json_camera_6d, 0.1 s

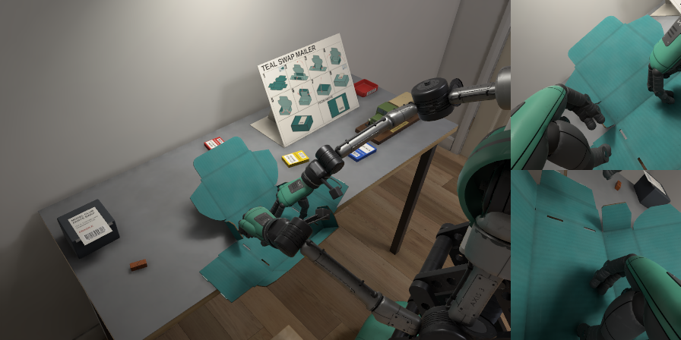R 100 145 1214, 0 76 65, -97 15 -18, 48, tips 15 14 124, 23 78 125, 6 76 125, -10 42 60, -21 40 55. L 9 162 1045, -12 57 82, 54 72 -43, 27, tips 15 -26 124, 24 -68 126, 6 -67 125, -10 -40 66, -21 -39 59. Base. Camera 919, 0 -76 -65
{"right": {"position": [0.100, 0.145, 1.214], "rotation": [0.236, 0.633, -0.737, -0.972, 0.152, -0.180], "gripper": 0.048, "thumb": [0.015, 0.014, 0.124], "index": [0.023, 0.078, 0.125], "middle": [0.006, 0.076, 0.125], "ring": [-0.010, 0.042, 0.060], "little": [-0.021, 0.040, 0.055]}, "left": {"position": [0.009, 0.162, 1.045], "rotation": [0.833, -0.393, 0.391, 0.542, 0.725, -0.426], "gripper": 0.027, "thumb": [0.015, -0.026, 0.124], "index": [0.024, -0.068, 0.126], "middle": [0.006, -0.067, 0.125], "ring": [-0.010, -0.040, 0.066], "little": [-0.021, -0.039, 0.059]}, "base": [0.000, 0.000, 0.000]}

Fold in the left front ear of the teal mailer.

{"right": {"position": [0.102, 0.155, 1.224], "rotation": [0.235, 0.637, -0.734, -0.972, 0.150, -0.180], "gripper": 0.033, "thumb": [0.016, 0.020, 0.124], "index": [0.023, 0.075, 0.125], "middle": [0.006, 0.076, 0.125], "ring": [-0.010, 0.042, 0.060], "little": [-0.021, 0.040, 0.055]}, "left": {"position": [0.021, 0.194, 1.009], "rotation": [0.828, -0.371, 0.421, 0.547, 0.702, -0.456], "gripper": 0.027, "thumb": [0.015, -0.026, 0.124], "index": [0.024, -0.068, 0.125], "middle": [0.006, -0.068, 0.125], "ring": [-0.010, -0.040, 0.065], "little": [-0.021, -0.039, 0.059]}, "base": [0.000, 0.000, 0.000]}
